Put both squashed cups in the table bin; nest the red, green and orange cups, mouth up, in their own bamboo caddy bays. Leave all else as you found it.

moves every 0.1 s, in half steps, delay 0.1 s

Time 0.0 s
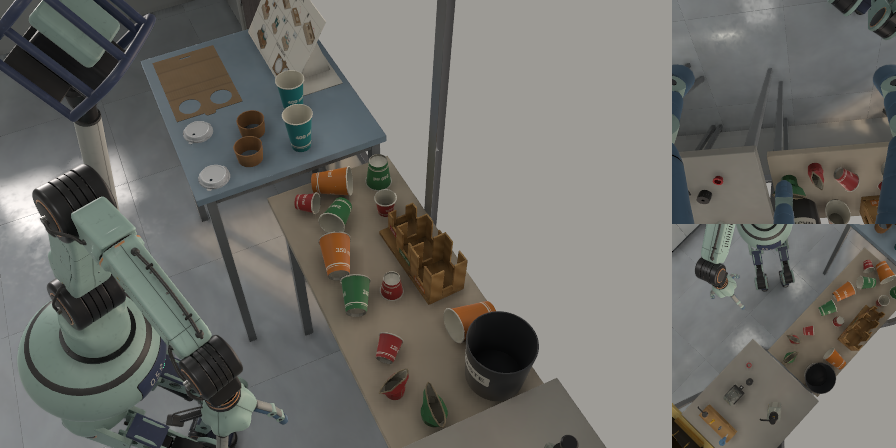C551 R441797374500600500522500597142t500418647i571541647m429541647e384703433

hold
B504501505
B514504517
B527508534
B539512549
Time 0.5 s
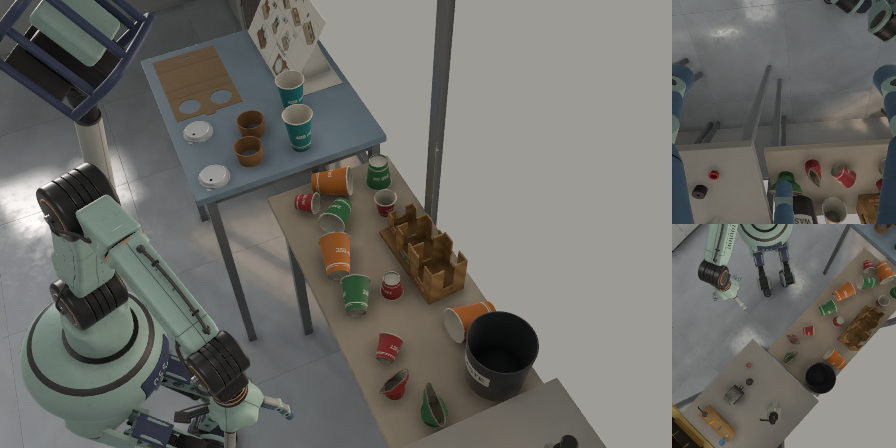C551 R446796377501600500519500598142t500418647i571541647m429541647e386703433

B548515560
B553517566
B554517568
B551516564
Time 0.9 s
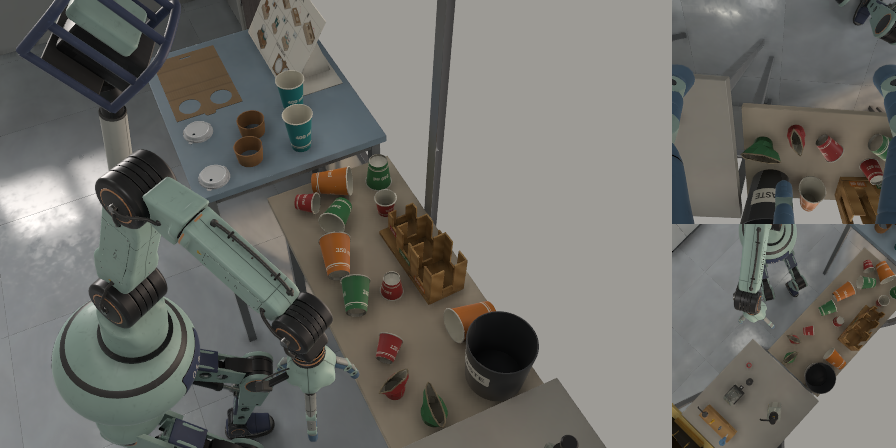C551 R480797396500600500501500600142t500418647i571541647m429541647e408703439

B544514556
B535511544
B522507529
B508502512
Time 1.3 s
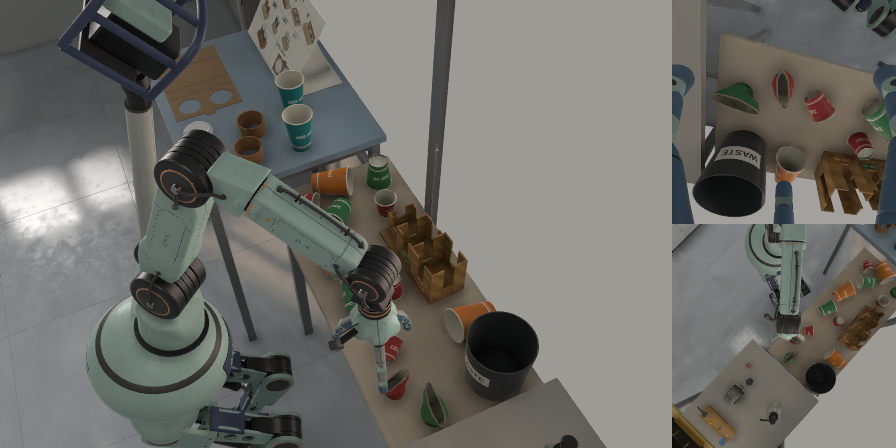C551 R506797417500600500485500599142t500418647i571541647m429541647e430703449

hold
hold
hold
hold
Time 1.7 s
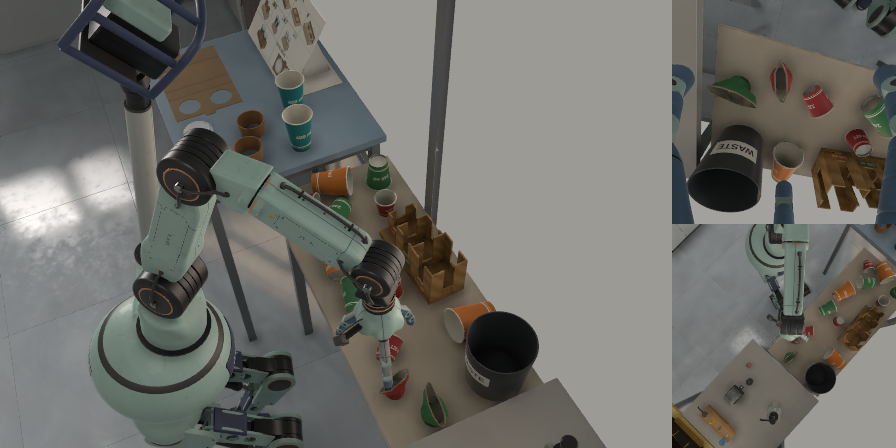C551 R506797418500600500484500599142t500418647i571541647m429541647e431703451

hold
hold
R500492500t500512500i490494500m510494500
R503492501
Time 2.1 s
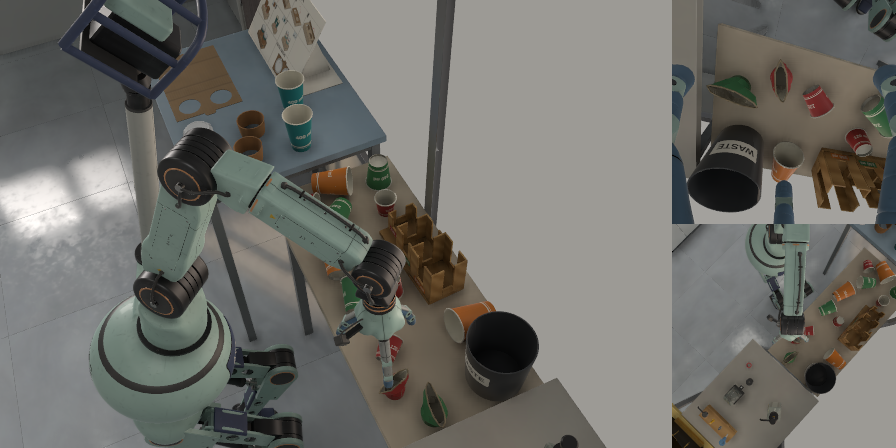C551 R506797418500600500484500599142t500419647i570541647m430541647e431703451

R508520503500506500500t500511499i491495499m509495499
R516556506500512500500t500507499i491495499m509495499
R518586507500522500500t500506500i490495500m510495500
R518600507500530500500t500505500i490494500m511494500
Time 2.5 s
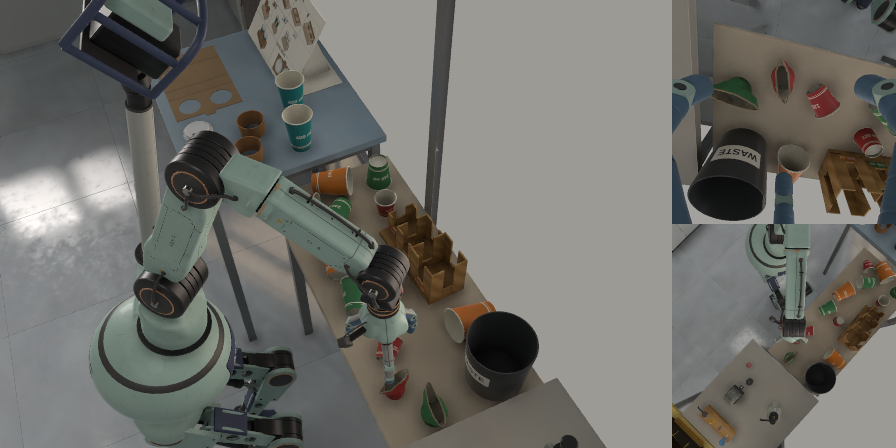C551 R509804419500600500490500600116t500433646i557533646m443533646e434705450

R518606507500534500500t500506500i489494500m511494500
R518608507499534498500t500507500i490494500m510494500
R518604507499534498500t500508500i490494500m510494500
R514594507499530498500t500508500i496497500m504497500
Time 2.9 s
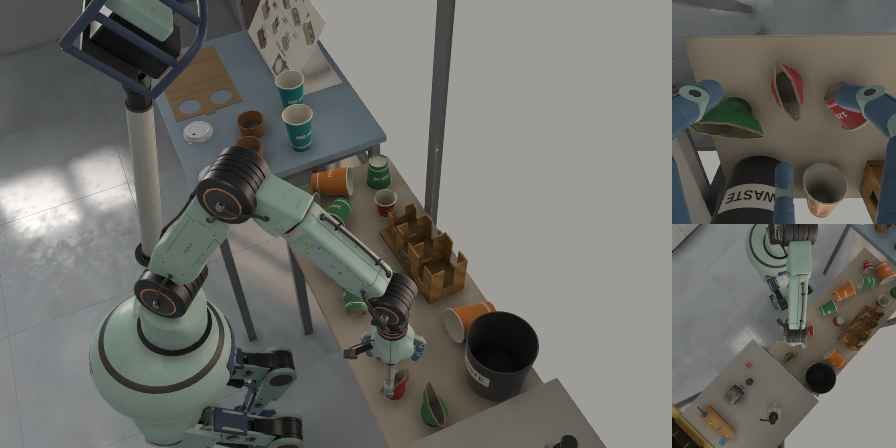C551 R513827421500600500516500599092t500441647i544526647m456526647e446711446

R511570504499522498500t500509500i496497500m504497500
R505544502500514500500t500509500i496498500m503498500
R503520501t500509500
Ri489494498m511494498
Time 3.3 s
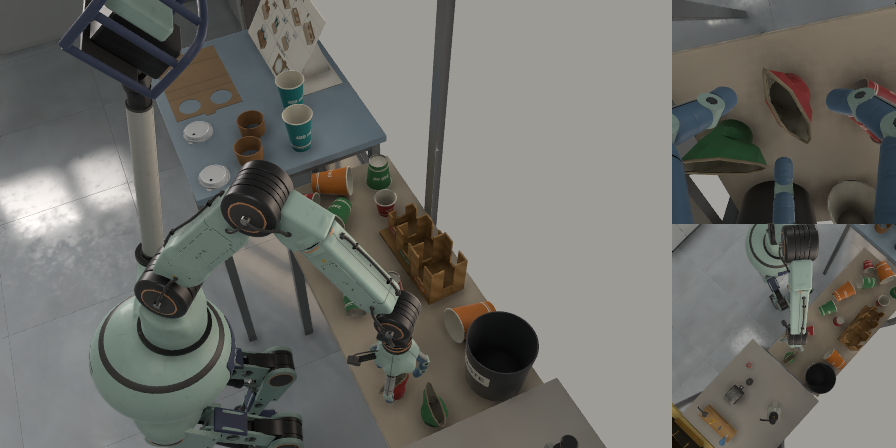C551 R514840421499600500530500595076t500452647i539522647m461522647e455717444

Ri499499500m501499500
Rt500508499i491495498m510495498
Rt500501500i504502501m496502501
hold
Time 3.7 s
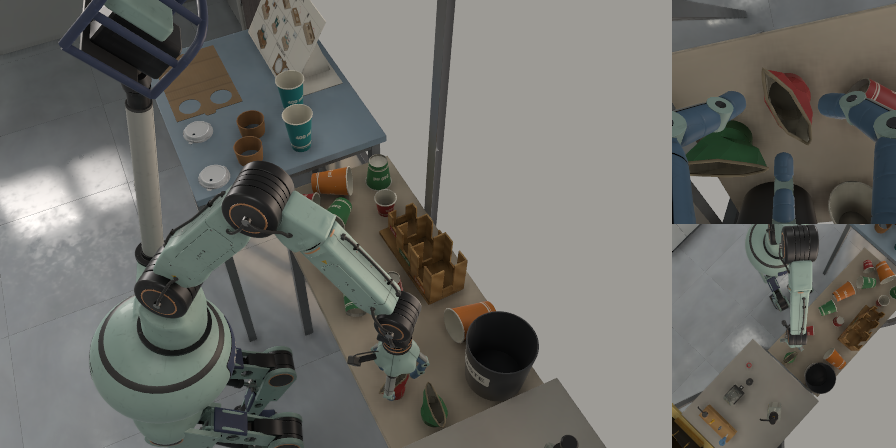C551 R515840421500600500530500595061t500460646i532519646m468519646e456718444

R497504499
R496514500
R497526499499500498500t500499500i501501500m499501500
R498532501
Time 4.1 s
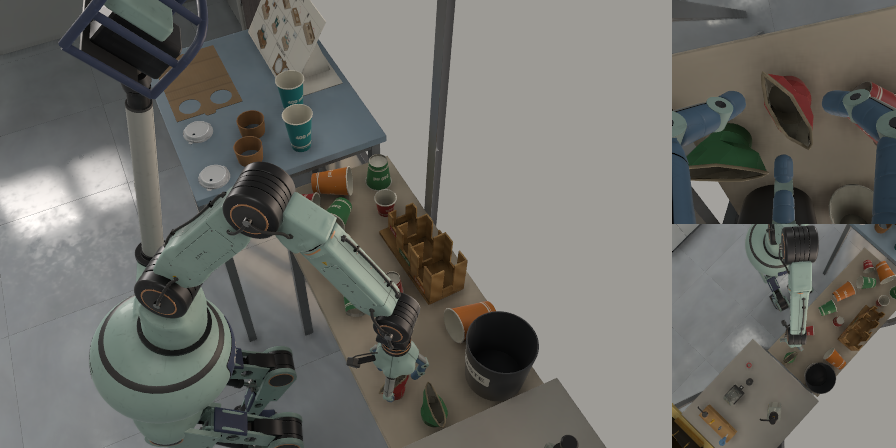C551 R514842421500600500530500595069t500457646i537521647m463521647e456718443

R500528500
R500518500
R500510500
hold
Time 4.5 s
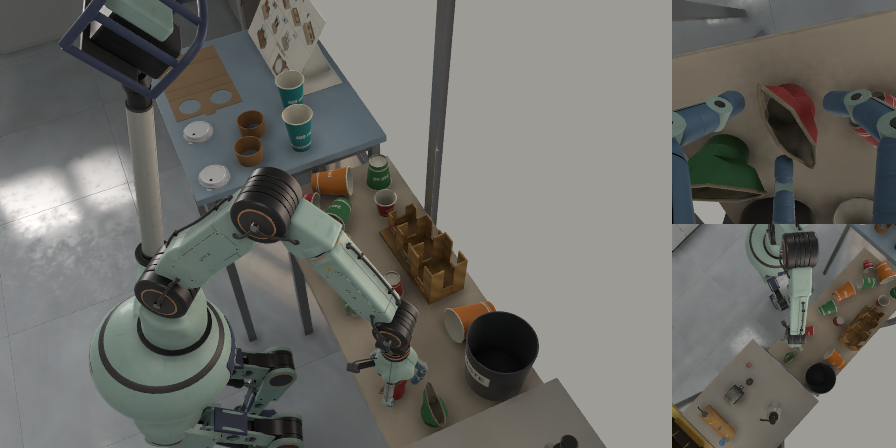C551 R514848421501600500530500595070t500457646i537522647m463522647e459720443

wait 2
Rt500512500i490494500m510494500
hold
Rt500512500i489494500m511494500
Rt500512500i489494500m511494500
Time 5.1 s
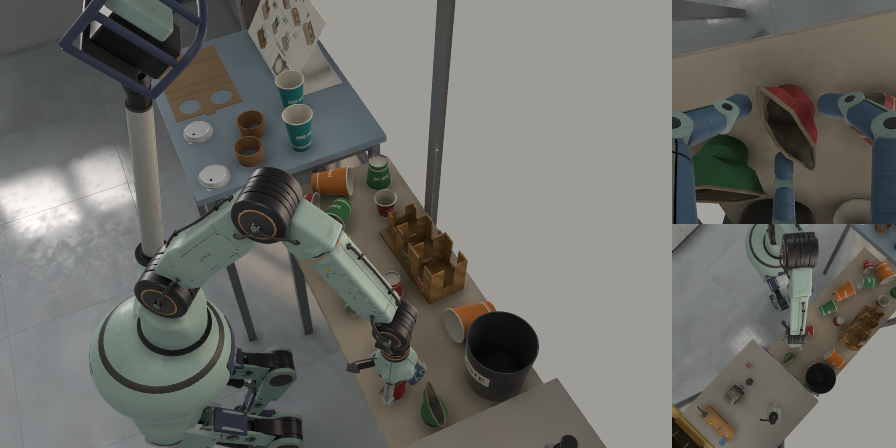C551 R514848421501600500530500595055t500465647i531518647m469518647e459721443

Rt500512500i489494500m511494500
Rt500504500i499499499m502499499
Rt500502498i494496497m505497497
Rt500505496i490493494m508495495
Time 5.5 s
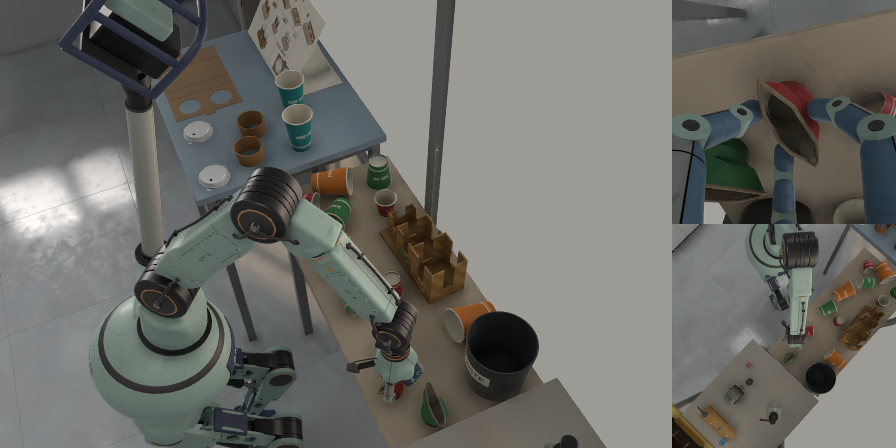C551 R514848421501600500530500595041t500473648i526515648m475514648e459720443

Rt500505497i490494496m508496497
hold
Rm506498498
hold
hold
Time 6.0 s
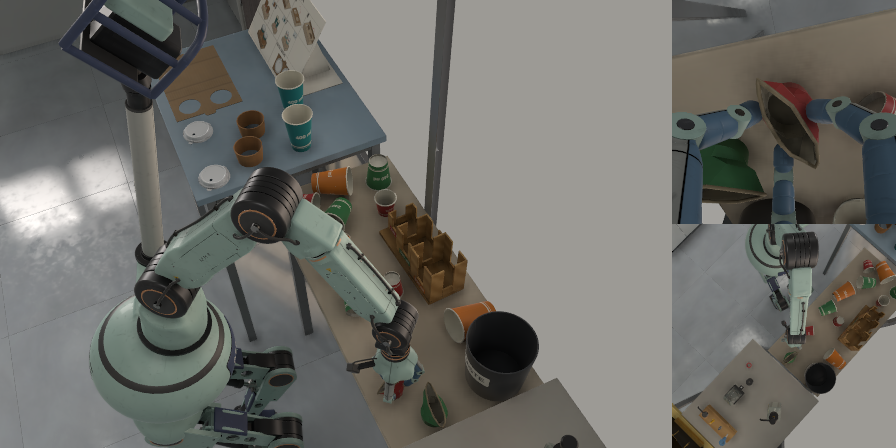C551 R514848421501600500530500595039t500473646i525514646m477513646e459721443

R500482500
R500458500
R502428499
R506404499
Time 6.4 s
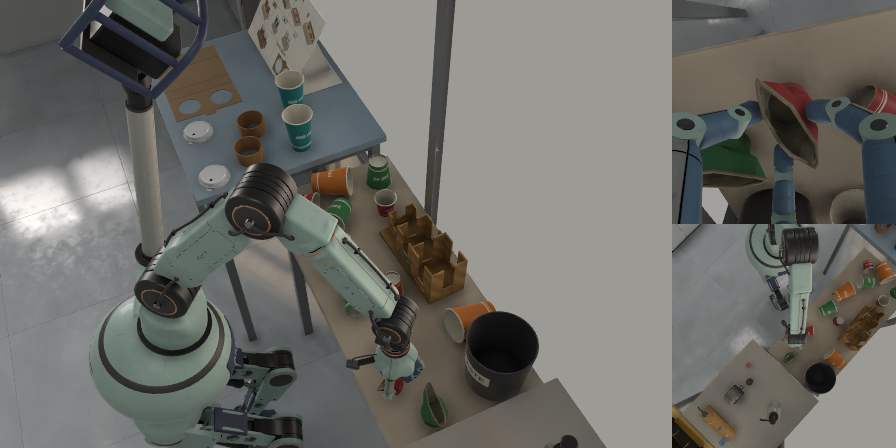C551 R514842421501600500530500595038t500473646i524514646m477513646e457719443

R514396503500504500500
R524398505501508497500
R542404506500510496500
R560414509501514493500
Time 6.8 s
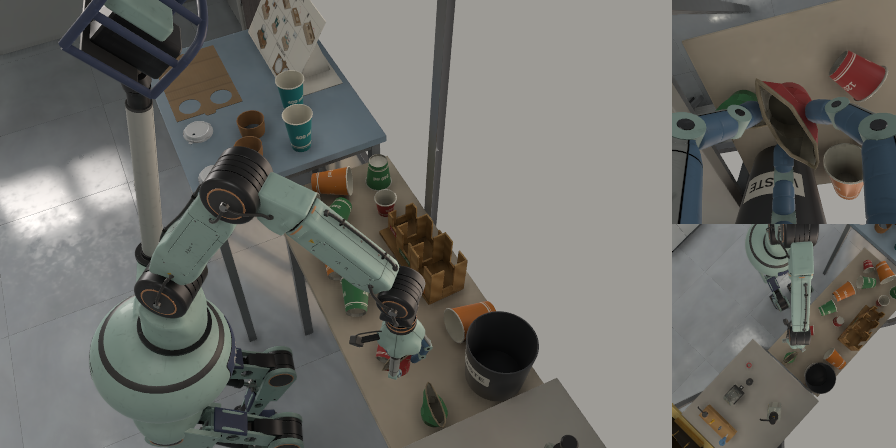C551 R518819422502600500534499594038t500473646i524514646m477513646e447711447

R581432511501518493500
R593452514500518491500
R603468516500518491500
R605482515500518491500
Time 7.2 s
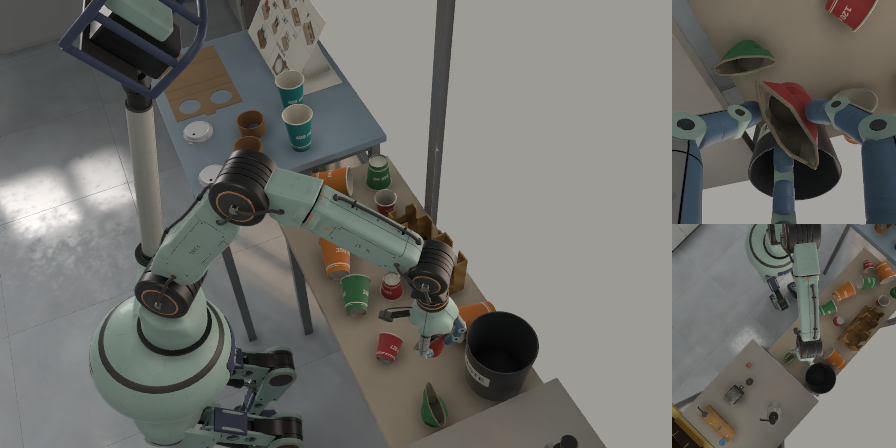C551 R536806425508600500545497589038t500474646i524514646m477513646e450713447

R608494516500518491500
R608502516500518489500
R603510516500516489500i493494497m506499499
R595516513500514491500
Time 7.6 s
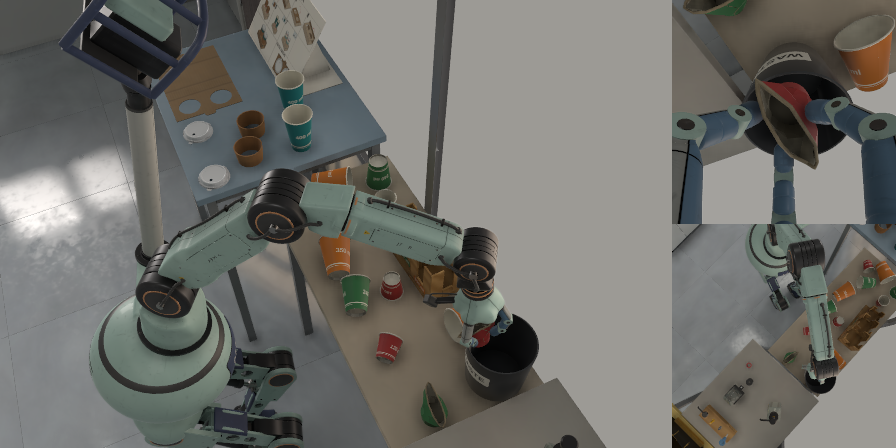C551 R559804429513599498556494582038t500474646i524514646m477513646e464725446

R563516510501508493500
R529510502
R509502500
hold
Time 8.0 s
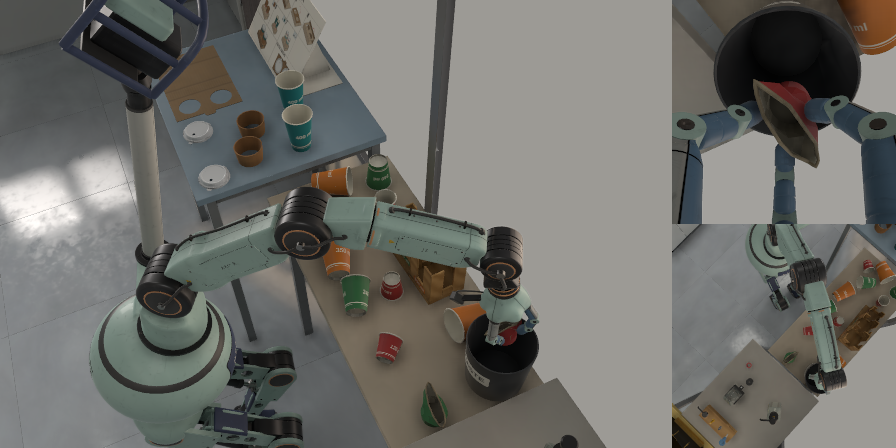C551 R571807430517599498560491579038t500474646i525513646m478514646e474737445

Ri491496497m504498499
hold
hold
R500500500500502500500
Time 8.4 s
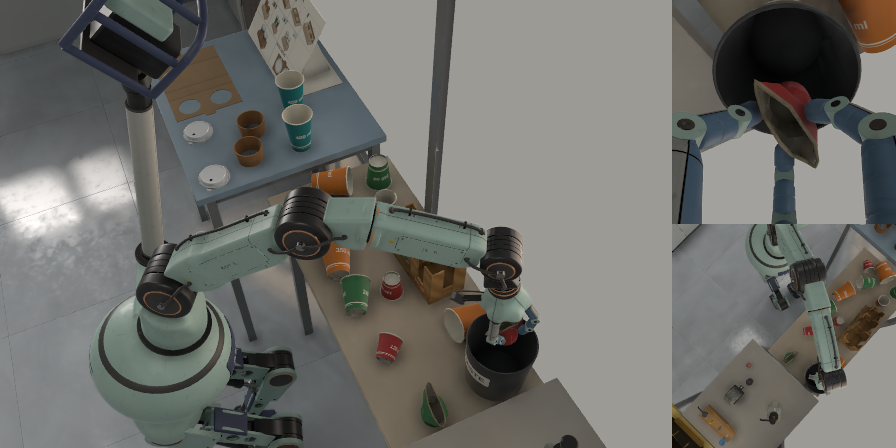C551 R571807430517598498560491579037t500474646i524513646m477513646e474737445

R501508502
R499520503
R500538504
R500558504
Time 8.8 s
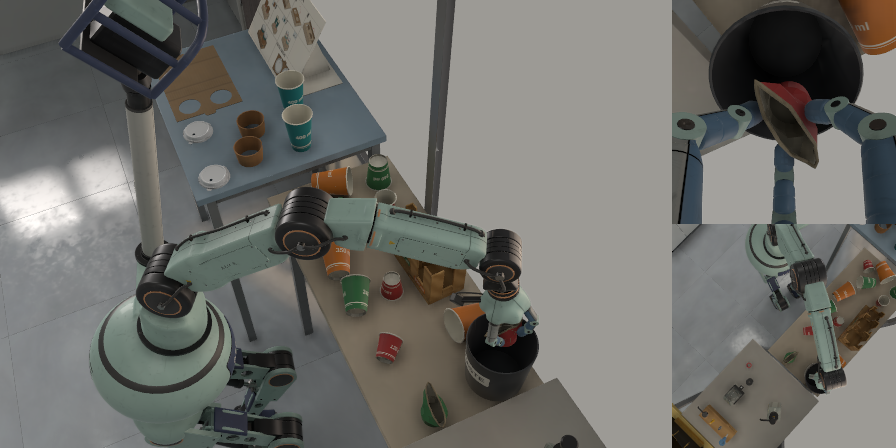C551 R571810431517598498561491579037t500474646i524513646m477513646e475737445

R499568503
R498566501
R500554500
R500540500
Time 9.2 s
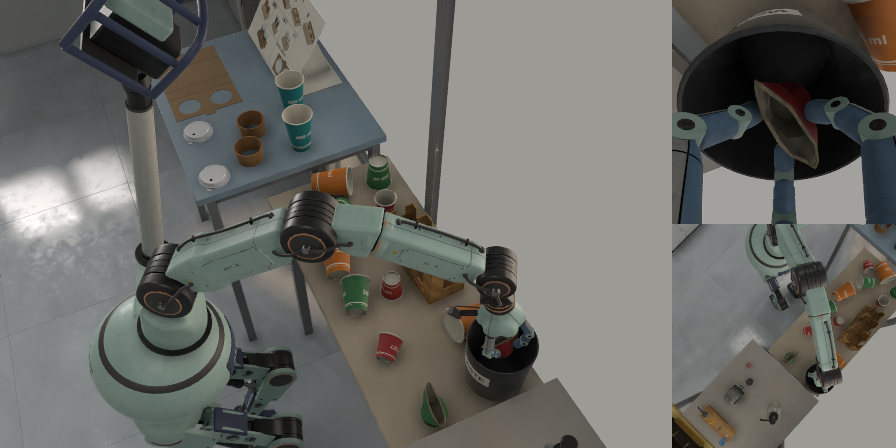C551 R571824431517599498561491579037t500474646i524513646m477513646e476740446

R500528500
R500514500
R500506500m504497498
hold
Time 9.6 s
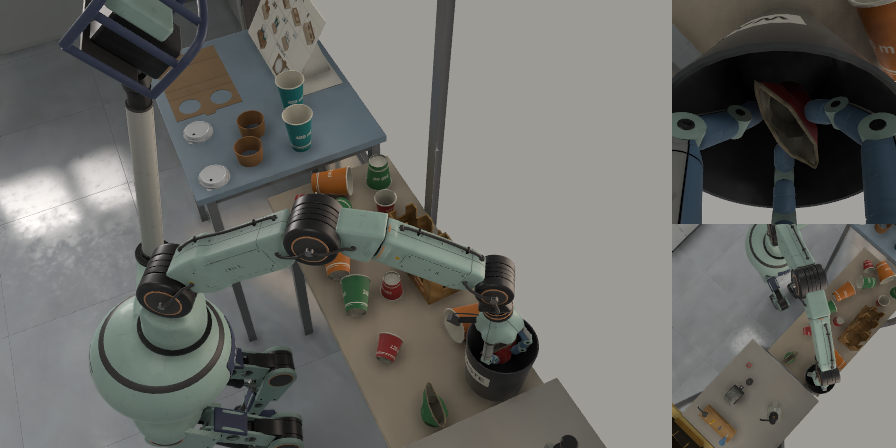C551 R571829431517599498561491579037t500474646i524513646m477513646e478742445

hold
R500500500
hold
Rt500502499i496497498m502499499
Rt500499500i500499500m500500501
Rt500498500i502501500m498501500
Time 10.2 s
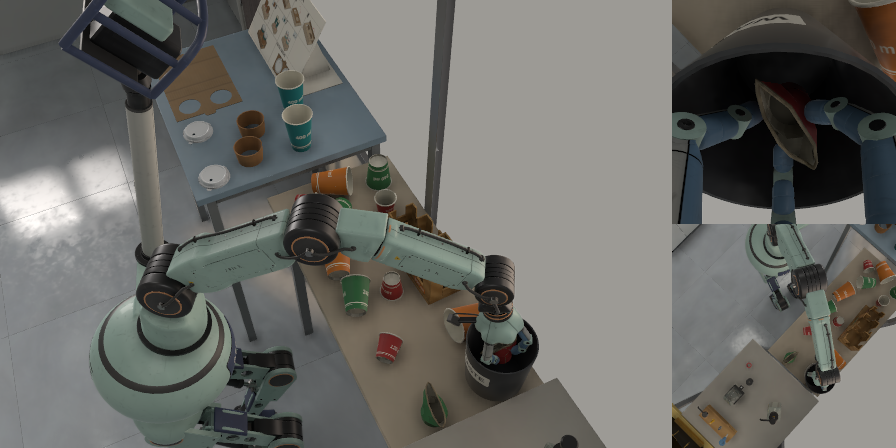C551 R571829431517599498561491579037t500474646i524514646m477512646e478742445

Rt500496500i504502500m497502500
Rt500496500i504503500m496502500
Rt500496500m496503500
hold
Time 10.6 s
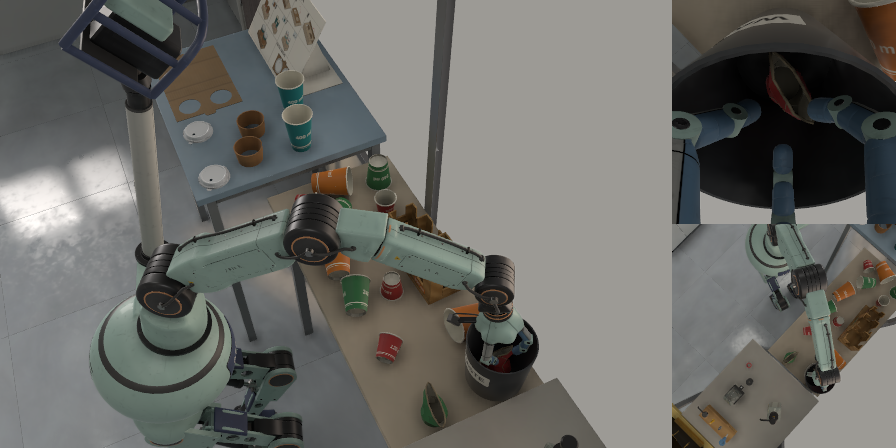C551 R571829431517599498561491579045t500470646i527515646m474514646e478742445

Rt500498500i501501500
Rm499501500
Rt500499501
hold
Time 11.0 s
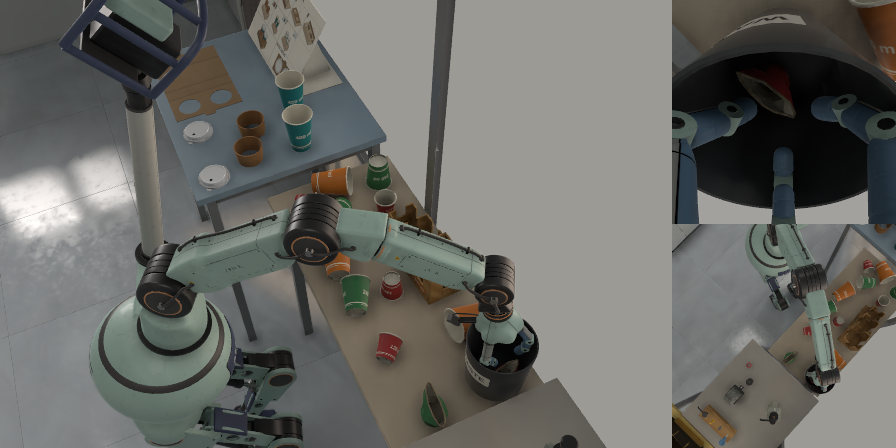C551 R571829431517599498561491579051t500467646i529517646m471516646e478742445

hold
R500482500t500487500i511506500m489507500
R500460500t500486500i512507500m488508501
R500430500
R497412499m495503500
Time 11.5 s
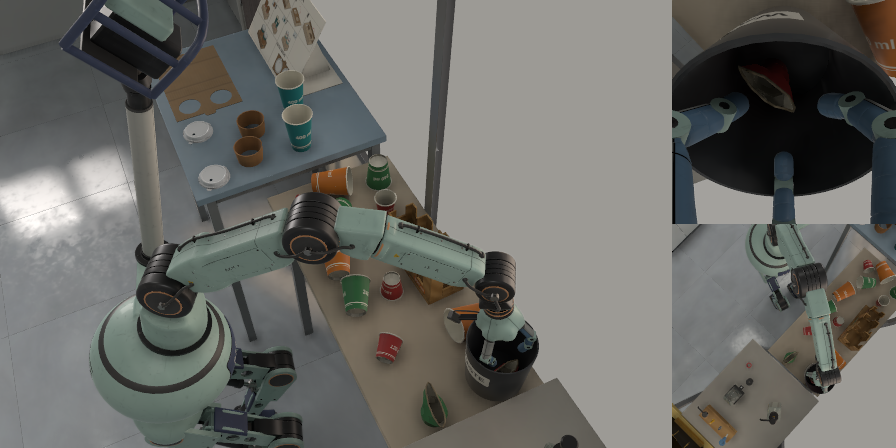C551 R571825431517598498561491579068t500457647i536521647m464521646e477740446

R486416493
R470440482
R447464469
R424484457
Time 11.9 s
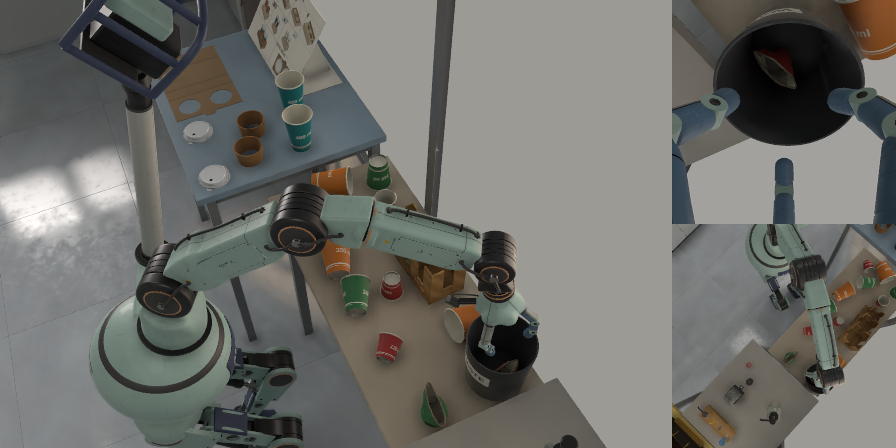C551 R568808430517598498561491579079t500453647i541524646m459524647e472734445

R413506451500494504500
R411526447500486509500
R419544448498480512500
R425556454498478512500
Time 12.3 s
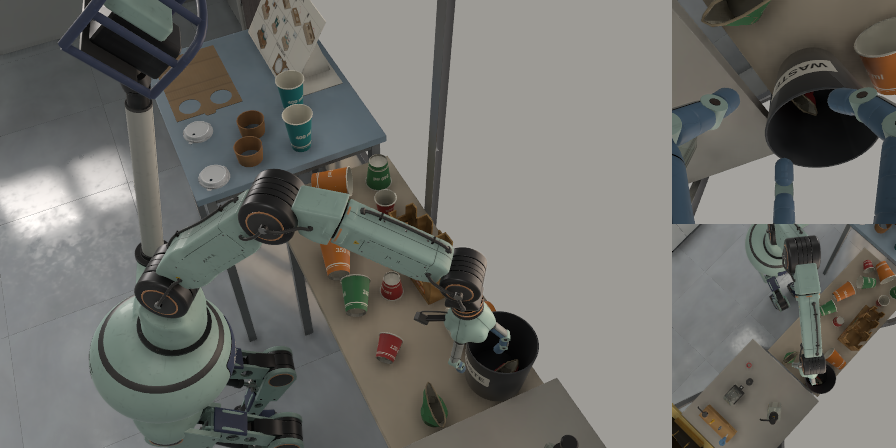C551 R550809419515599498557493582079t500453647i541524646m459524647e461722443

R434572459499476513500
R445584465499476513500
R462592473499478513500
R475592483500482511500
